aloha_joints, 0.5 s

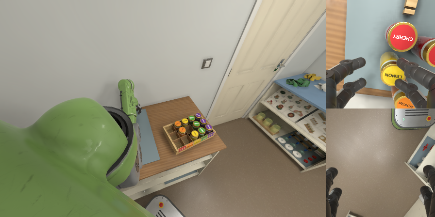R joints 30 -36 91 64 105 165 -15, 379 -369 1065, 0 0 -100, 0 100 0, 126, tips 18 -74 147, 18 74 147, -18 74 147, -18 -74 147. L joints 54 25 21 64 125 142 48, 381 616 983, 0 0 -100, -92 38 0, 46, tips 19 31 147, 18 -31 146, -18 -31 146, -18 32 146. Torso joints 823. Base. Head 42 47. Camera 92 55 1669, 51 45 -73, 67 -74 0
[0.951, 0.428, 0.374, 1.119, 2.175, 2.482, 0.832, 0.37, 0.019, 0.031, 0.147, 0.018, -0.031, 0.146, -0.018, -0.031, 0.146, -0.018, 0.032, 0.146, 0.527, -0.633, 1.581, 1.115, 1.832, 2.877, -0.267, 1.00, 0.018, -0.074, 0.147, 0.018, 0.074, 0.147, -0.018, 0.074, 0.147, -0.018, -0.074, 0.147, 0.823, 0.000, 0.000, 0.000, 0.733, 0.822]

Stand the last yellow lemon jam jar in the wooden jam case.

[0.999, 0.472, 0.344, 1.086, 2.208, 2.432, 0.819, 0.37, 0.019, 0.032, 0.147, 0.018, -0.031, 0.146, -0.018, -0.031, 0.146, -0.018, 0.032, 0.147, 0.527, -0.632, 1.581, 1.114, 1.832, 2.877, -0.266, 1.00, 0.018, -0.074, 0.147, 0.018, 0.074, 0.147, -0.018, 0.074, 0.147, -0.018, -0.074, 0.147, 0.823, 0.000, 0.000, 0.000, 0.730, 0.821]
